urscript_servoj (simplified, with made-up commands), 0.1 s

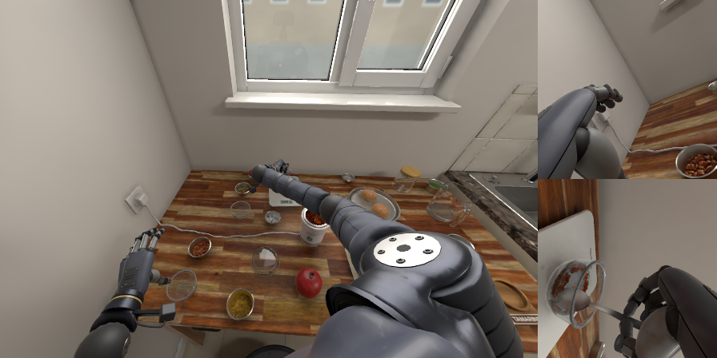R joints 43 36 -43 64 -13 -86 25, 599 -531 115, -36 -75 -55, 90 -44 0, 0, tips 18 35 106, 19 53 108, 7 44 65, -10 42 58, -21 41 52. L joints 0 20 -28 124 2 -38 24, 497 45 173, 54 -37 -76, -73 24 -64, 96, tips 15 23 117, 21 -117 117, 4 -117 118, -13 -118 115, -27 -112 97. Torso joints 822. Base. Head -37 41. Camera 118 -50 681, 60 -45 -66, -60 -80 0
right: servoj([0.7471, 0.6228, -0.7432, 1.1193, -0.2268, -1.5030, 0.4284])
right: rq_move(255)
right: set_thumb([0.018, 0.035, 0.106])
right: set_index([0.019, 0.053, 0.108])
right: set_middle([0.007, 0.044, 0.065])
right: set_ring([-0.010, 0.042, 0.058])
right: set_little([-0.021, 0.041, 0.052])
left: servoj([-0.0048, 0.3462, -0.4931, 2.1690, 0.0330, -0.6546, 0.4223])
left: rq_move(0)
left: set_thumb([0.015, 0.023, 0.117])
left: set_index([0.021, -0.117, 0.117])
left: set_middle([0.004, -0.117, 0.118])
left: set_ring([-0.013, -0.118, 0.115])
left: set_little([-0.027, -0.112, 0.097])
set_torso([0.822])
set_base([0.000, 0.000, 0.0000])
set_head([-0.6402, 0.7171])

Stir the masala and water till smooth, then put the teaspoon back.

right: servoj([0.7014, 0.6871, -0.7014, 1.1576, -0.1822, -1.4570, 0.4292])
right: set_thumb([0.019, 0.040, 0.104])
right: set_index([0.020, 0.049, 0.105])
right: set_middle([0.007, 0.044, 0.066])
right: set_ring([-0.010, 0.042, 0.059])
right: set_little([-0.021, 0.041, 0.053])
left: servoj([-0.0038, 0.3474, -0.4924, 2.1673, 0.0348, -0.6533, 0.4227])
left: set_little([-0.028, -0.114, 0.095])
